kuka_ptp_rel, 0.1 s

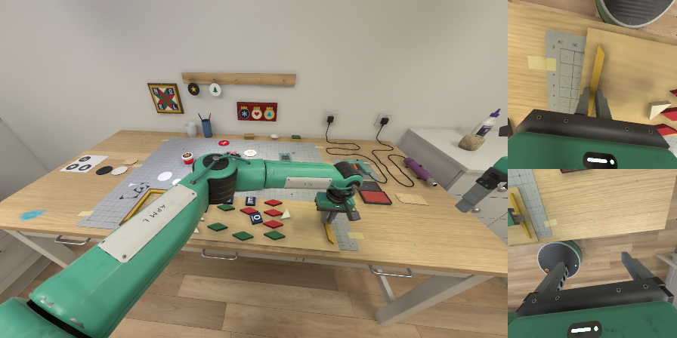R joints 100 90 -75 113 -80 113 -155, 408 -526 262, 0 0 -100, 0 -100 0, 110. L joints 87 -18 -99 62 -88 81 76, 530 -254 31, 0 0 -100, 6 100 0, 13. Torso joints 621. Base. Camera 141 -1 562, 79 3 -61, 3 -100 0

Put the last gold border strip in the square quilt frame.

L: PTP_REL {A1 0.90, A2 0.54, A3 0.60, A4 0.89, A5 0.50, A6 0.62, A7 0.27}
L: GRIP(8.7)
